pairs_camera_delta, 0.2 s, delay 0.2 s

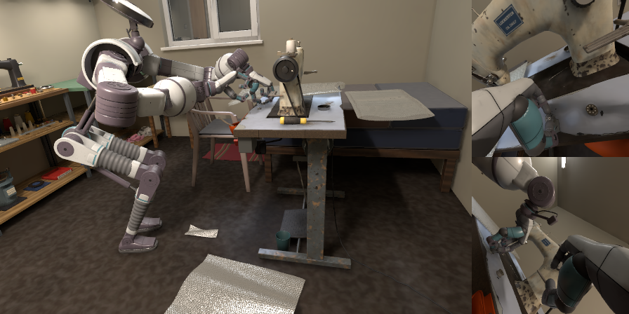R 67 -294 1372, 90 40 18, 38 -92 13, 13, tips 24 35 134, 26 82 135, 9 55 93. L 143 -278 1581, 8 92 39, -100 8 1, 7, tips 24 -37 133, 26 -75 136, 9 -55 80. Base. Camera 1132, -8 -92 -39

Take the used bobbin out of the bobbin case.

R: position x=+0 y=+0 z=+0 grip=-1 thumb thumb_x=+0 thumb_y=+1 thumb_z=+0 index index_x=+0 index_y=-1 index_z=+0 middle middle_x=+0 middle_y=+0 middle_z=+0 | L: position x=-1 y=+2 z=+1 rotation rx=-0.9 ry=-16.7 rz=-7.0 grip=-7 thumb thumb_x=+1 thumb_y=-5 thumb_z=-1 index index_x=+1 index_y=+4 index_z=-2 middle middle_x=+0 middle_y=+0 middle_z=+0 | base forward=+0 left=+0 turn_left=+0.0
